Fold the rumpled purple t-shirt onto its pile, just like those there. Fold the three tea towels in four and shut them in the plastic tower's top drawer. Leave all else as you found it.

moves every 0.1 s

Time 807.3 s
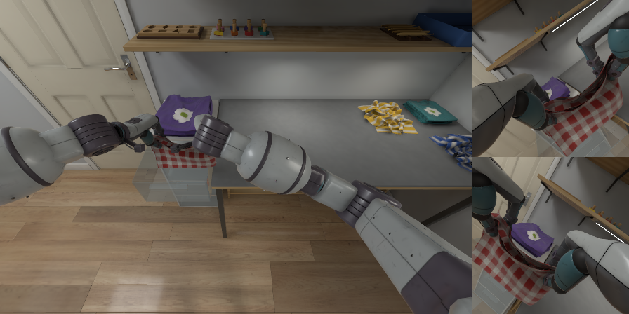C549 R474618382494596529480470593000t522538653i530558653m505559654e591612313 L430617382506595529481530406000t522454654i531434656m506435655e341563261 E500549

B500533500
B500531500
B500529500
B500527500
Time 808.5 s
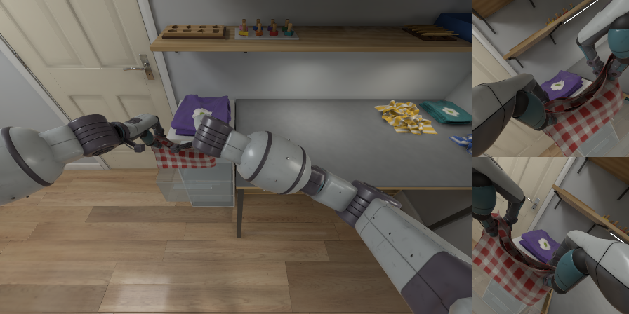C549 R474618382494596529480470593000t522538653i530558653m505559654e589612313 L430617382506595529481530406000t522454654i531434656m506435655e339563261 E500549

hold
hold
hold
hold
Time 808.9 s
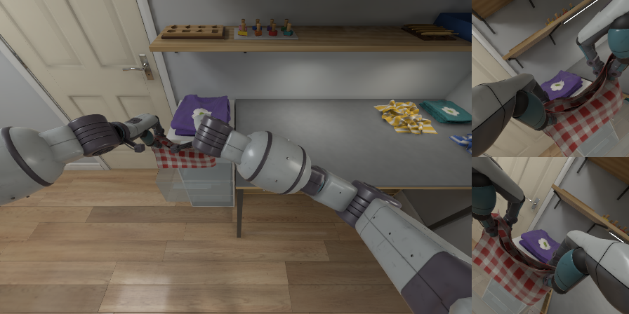C549 R474618382494596529480470593000t522538653i530558653m505559654e588612313 L430617382506595529481530406000t522454654i531434656m506435655e338563261 E500549

R500510500499500500500 L500510500499500500500
R501520500498500500500 L501520500498500500500
R502526501497500499500t501521494i499490496 L502526500497500501500
R502524501497500499500t501519495i499491496 L502524501497500501500
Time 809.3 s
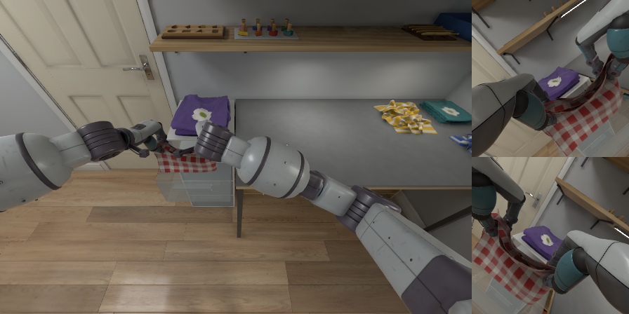C549 R474626382495596526480474594000t523538653i530558653m505559654e589615311 L430625382505596526481527405000t522454654i531434656m506435655e340565262 E500549

R501524501e503505494 L501524501498500501500
R501525500498500500500e503505494 L501524500498500501500
R502524500497500500500e502505494 L501524500497500501500
R502524500497500500500e501506494 L501524500497500500500
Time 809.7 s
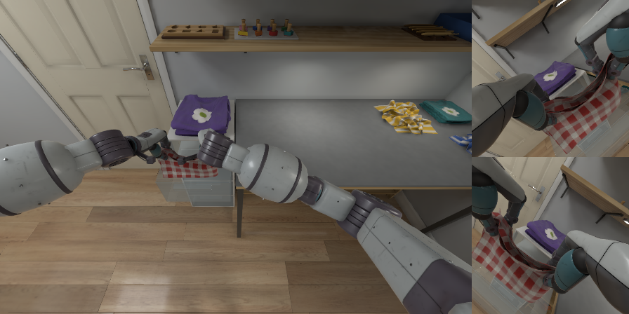C549 R475637382495597522480477595000t522538653i530558653m505559654e590617308 L431636382504597522481523404000t522454654i531434656m506435655e342570264 E500549

R502524500497500499500e500506494 L502524500497500500500
R501525500e500506494 L501525500498500501500
R500523500498500500500 L500523500498500501500
R501524500497501500500 L500524499497500501500
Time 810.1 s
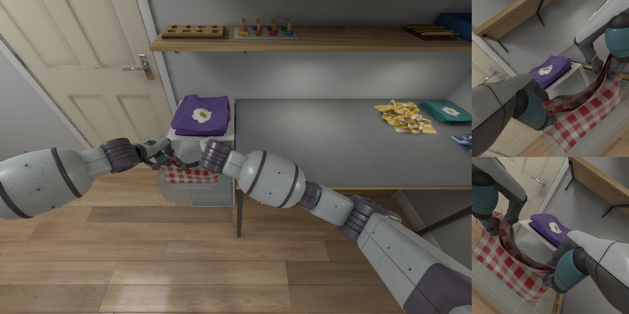C549 R475647382496598518480481596000t522538653i530558653m505559654e590620306 L431646382504598518481519404000t522454654i531434656m506435655e343574266 E500549

R500522500497500499500 L500523500497500501500
R500522500497500499500 L500523500497500501500
R500523499497500500500e499503497 L500523500497500501500e505506506
R500523499497500500500 L501523499497500500500
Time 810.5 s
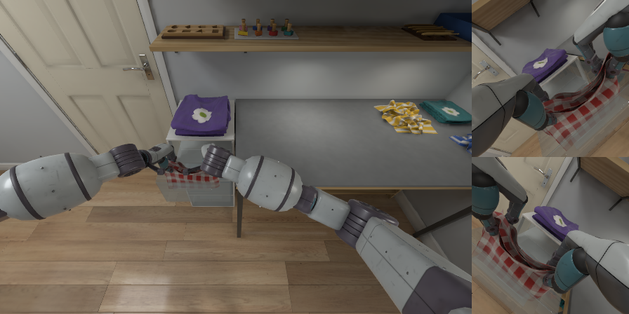C549 R475657381497599514480486597000t522538653i530558653m505559654e589622304 L431656382503599514480514403000t522454654i531434656m506435655e346577268 E500549

R500523500497500499500t501521494i499490496 L500522499497500500500t502475491i498516493
R500524499496500499500t501520494 L500523499497500501500t501477492i498515494
R500523500497500500500t501519495i499491496 L500523500497500501500i499515494m500508496
R500523501497500500500t501522493i498488494m501494497 L500523500497500501500
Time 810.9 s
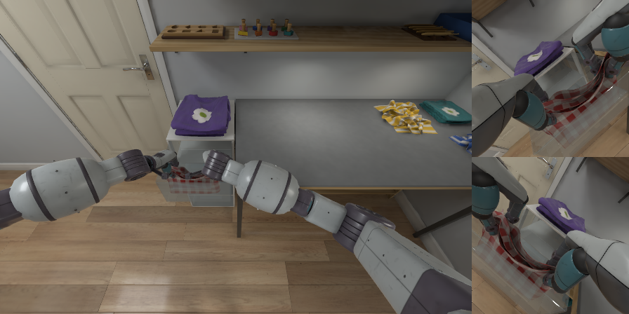C549 R475667381498600509480491598000t523538653i531558653m505559654e587624302 L431666381502600509480509402000t521454654i529434656m506435655e348581270 E500549

R500524504497500499500t500518495i498490496m501496498 L499524504497500501500
R500524508497500499500t501520494i498489496m501495498e495500502 L501524508497500501500t502477492
R500525511t501524492i499487494m501494497 L500525511497500501500
R501524513498500500500t502527490i499483492m501492495 L500524512498500500500t502473491i499518493m501509496e511509513
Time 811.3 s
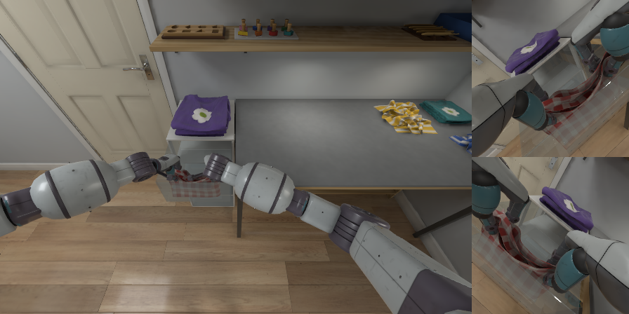C549 R475678385499600505480495598000t523539653i532559654m506559654e585625302 L431677385501600504480505402000t521454654i530434656m505435655e352586274 E500549

R500522514498500500500t502530489i498480491m501491495 L500522514498500500500t503469488i499520491m501510495e511508514
R500519517499500500500t503533487i496479490m501490494 L500520517t503466486i498523490m501512494e513509514
R500519518499500500500t504537485i498476488m501489494 L500519519499500501500t504463484i497525489m501513493
R501518519499500500500t504537484i499476488 L500519518t504459481i495526487m501515492
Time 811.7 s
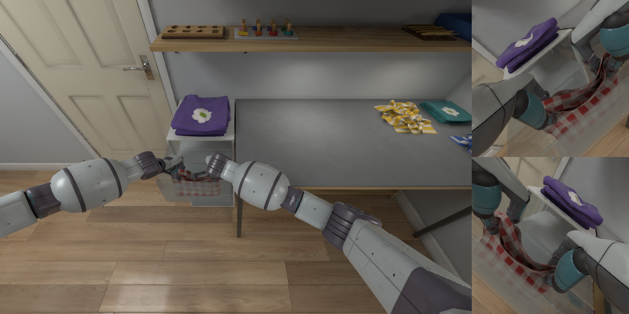C549 R475686392500600502480498598000t522539653i529559654m507558654e580625304 L431685392501600502480502402000t522454654i534435656m505436655e358590280 E500549

R500519519499500500500 L500519518499500500500t504458480i494527487m502515492
R501518519499500500500 L500518518499500500500
R501518519 L500518519t506458480
R500518519500500500500 L500518519499500501500i498529486
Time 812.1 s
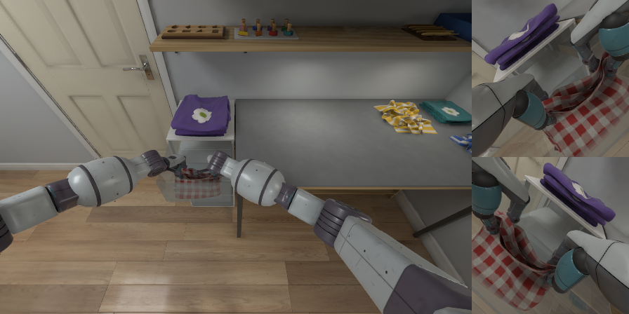C549 R475695400500600500480500598000t522539653i530559654m508559654e575624306 L431694400501600500480500402000t521454654i530434656m506436655e364594286 E500549

R501518520e486495508 L500518519
R501517521500500500500e486494509 L500517520
R501516521 L499518520
R501517520 L499518519
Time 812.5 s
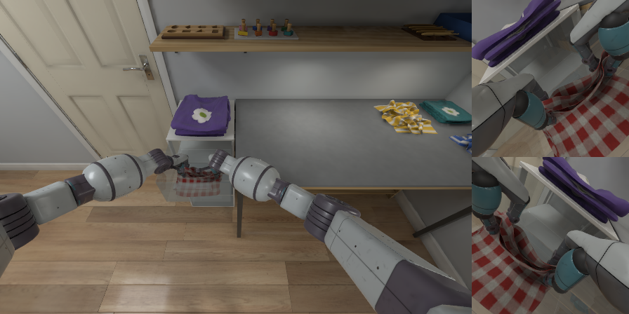C549 R475702408500600499480501598000t522539653i530559654m508559654e568623309 L431701408500600499480499402000t521454654i530434656m507436655e372597293 E500549

R500516521 L500515520
R501516520 L500515520e519505516
R501514518 L500515518e518504515
R501511515 L500512514e516504511
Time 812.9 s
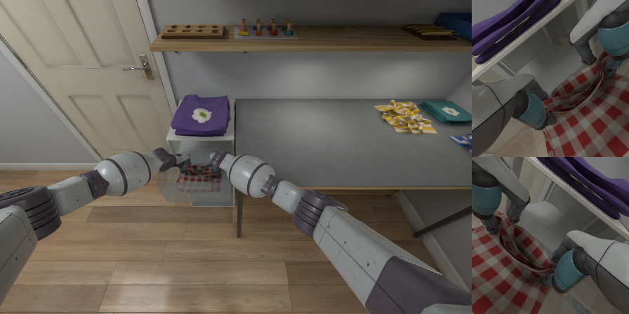C549 R475709416500600499480501598000t522539653i530559654m508559654e560621311 L431708416500600499480499402000t521454654i530434656m507436655e380599299 E500549

R500506509 L499506509e509502505
R500502503 Lt505460482i498527488m500514493e503501501
Rt504535486i498478489m499490494 Lt505459481i498528487
Rt503528490i499482492m499492496 Lt504465485i498524489m501512494
